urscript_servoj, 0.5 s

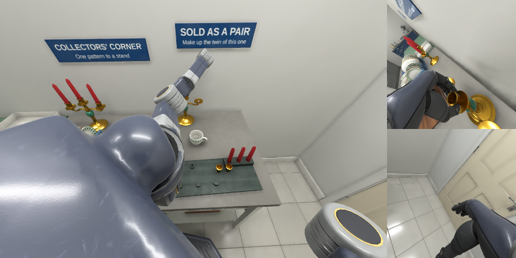R joints -26 72 86 123 -39 -103 -86, 399 -338 192, 0 0 -100, 100 0 0, 96, tips 15 -12 123, 21 106 124, 4 106 125, -13 107 122, -28 104 102. L joints 52 83 -56 26 18 -103 95, 446 690 212, 0 0 -100, 68 -73 0, 23, tips 15 -27 124, 24 -65 126, 6 -64 125, -10 -40 63, -21 -39 57. Torso joints 621. Base. Head 55 46. Camera 80 68 663, 39 57 -72, 82 -57 0
servoj([-0.4560, 1.2650, 1.5027, 2.1509, -0.6846, -1.8014, -1.5058]) # right
rq_move(0) # right
set_thumb([0.015, -0.012, 0.123]) # right
set_index([0.021, 0.106, 0.124]) # right
set_middle([0.004, 0.106, 0.125]) # right
set_ring([-0.013, 0.107, 0.122]) # right
set_little([-0.028, 0.104, 0.102]) # right
servoj([0.9142, 1.4432, -0.9690, 0.4457, 0.3164, -1.7938, 1.6559]) # left
rq_move(195) # left
set_thumb([0.015, -0.027, 0.124]) # left
set_index([0.024, -0.065, 0.126]) # left
set_middle([0.006, -0.064, 0.125]) # left
set_ring([-0.010, -0.040, 0.063]) # left
set_little([-0.021, -0.039, 0.057]) # left
set_torso([0.621])
set_base([0.000, 0.000, 0.0000])
set_head([0.9625, 0.8044])

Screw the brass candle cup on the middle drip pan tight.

servoj([-0.4561, 1.2635, 1.5054, 2.1501, -0.6820, -1.7997, -1.5062]) # right
servoj([1.2582, 1.2735, -1.0139, 1.0438, 0.4361, -1.5558, 1.0533]) # left
rq_move(236) # left
set_thumb([0.016, -0.037, 0.122]) # left
set_index([0.023, -0.057, 0.124]) # left
set_middle([0.006, -0.060, 0.124]) # left
set_ring([-0.010, -0.040, 0.059]) # left
set_little([-0.021, -0.040, 0.054]) # left
set_base([0.000, 0.000, -0.0001])
